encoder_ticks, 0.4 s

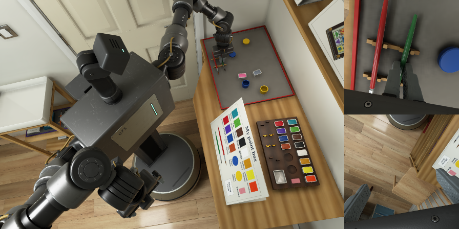R joints 143 26 -91 120 -84 53 -173, 354 -154 490, 0 0 -100, 0 100 0, 110. L joints 83 126 -124 107 -51 -7 29, 31 655 26, 0 1 -100, 62 78 0, 7. Torso joints 787. Base. Camera 533 -77 1178, -39 21 -90, 73 67 -16
3677,2340,1018,3414,1096,2647,83,110,2988,3483,641,3270,1473,1967,2379,7,787,0,0,2048

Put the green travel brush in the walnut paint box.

3679,2337,1015,3405,1092,2649,74,110,2933,3453,786,3332,1379,1988,2477,4,785,0,0,2048
